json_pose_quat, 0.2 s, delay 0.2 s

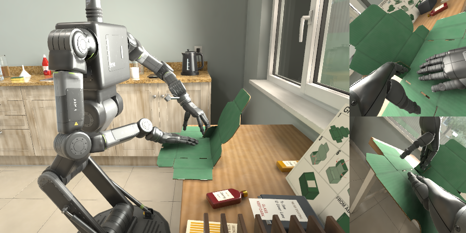R 302 58 718, 27 16 -95, 82 49 31, 29, tips 55 104 74, 27 143 98, 4 153 102, -17 145 97, -40 123 85. L 371 149 804, 3 -2 -100, -90 44 -4, 96, tips 15 12 123, 22 -103 125, 4 -106 125, -12 -107 122, -28 -105 102. Base. Camera 525 -955 1216, -21 93 -29, 98 21 -3
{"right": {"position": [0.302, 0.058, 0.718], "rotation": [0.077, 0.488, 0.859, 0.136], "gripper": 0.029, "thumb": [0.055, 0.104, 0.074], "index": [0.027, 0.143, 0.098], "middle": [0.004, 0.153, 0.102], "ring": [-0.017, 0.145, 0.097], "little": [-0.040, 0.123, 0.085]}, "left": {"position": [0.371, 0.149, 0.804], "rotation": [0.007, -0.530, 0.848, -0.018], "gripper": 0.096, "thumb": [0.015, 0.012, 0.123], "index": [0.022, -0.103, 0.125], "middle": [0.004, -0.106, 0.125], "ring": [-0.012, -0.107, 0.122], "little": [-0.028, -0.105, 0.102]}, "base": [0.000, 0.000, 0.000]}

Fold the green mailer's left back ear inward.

{"right": {"position": [0.298, 0.053, 0.704], "rotation": [0.058, 0.493, 0.862, 0.102], "gripper": 0.014, "thumb": [0.056, 0.104, 0.074], "index": [0.026, 0.143, 0.098], "middle": [0.004, 0.130, 0.121], "ring": [-0.017, 0.143, 0.100]}, "left": {"position": [0.361, 0.176, 0.816], "rotation": [0.008, -0.489, 0.872, -0.016], "index": [0.022, -0.108, 0.124], "ring": [-0.012, -0.107, 0.121]}}
